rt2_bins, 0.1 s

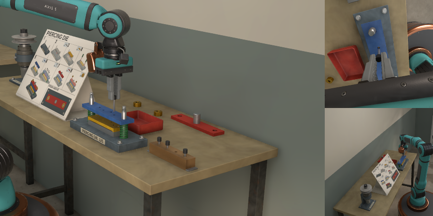R 295 -392 150, 0 0 -100, -99 14 0, 12. Base. Camera -795 -1626 590, 70 66 -28, 69 -72 3

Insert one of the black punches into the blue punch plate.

0 128 128 126 128 128 128 255 128 128 128
